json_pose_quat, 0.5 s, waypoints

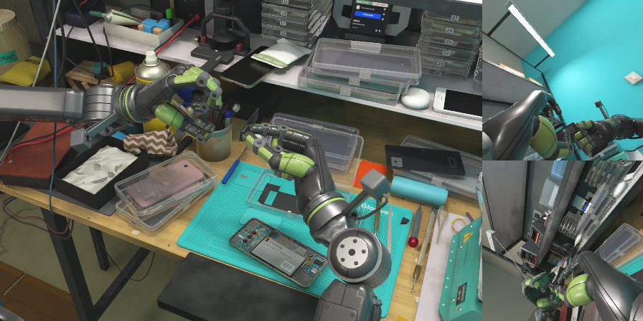R 475 -230 224, 2 97 23, 100 -1 -1, 0, tips 15 37 124, 17 55 125, 7 45 63, -10 43 56, -22 42 50. L 472 -178 238, -1 -96 -27, -1 27 -96, 18, tips 17 -24 107, 17 -70 108, 6 -43 74, -10 -40 66, -21 -39 60. Camera -55 -448 642, 71 32 -63, 41 -91 0
{"right": {"position": [0.475, -0.230, 0.224], "rotation": [0.551, -0.444, -0.434, -0.557], "gripper": 0.000, "thumb": [0.015, 0.037, 0.124], "index": [0.017, 0.055, 0.125], "middle": [0.007, 0.045, 0.063], "ring": [-0.010, 0.043, 0.056], "little": [-0.022, 0.042, 0.050]}, "left": {"position": [0.472, -0.178, 0.238], "rotation": [0.004, 0.001, -0.796, 0.605], "gripper": 0.018, "thumb": [0.017, -0.024, 0.107], "index": [0.017, -0.070, 0.108], "middle": [0.006, -0.043, 0.074], "ring": [-0.010, -0.040, 0.066], "little": [-0.021, -0.039, 0.060]}}

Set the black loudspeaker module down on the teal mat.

{"right": {"position": [0.472, -0.228, 0.227], "rotation": [0.559, -0.434, -0.424, -0.565], "gripper": 0.001, "thumb": [0.016, 0.046, 0.121], "index": [0.018, 0.045, 0.121], "middle": [0.006, 0.045, 0.063], "ring": [-0.011, 0.044, 0.055], "little": [-0.021, 0.041, 0.051]}, "left": {"position": [0.472, -0.187, 0.232], "rotation": [0.004, 0.003, -0.796, 0.605], "thumb": [0.017, -0.024, 0.106], "index": [0.017, -0.070, 0.107], "middle": [0.006, -0.043, 0.075]}}
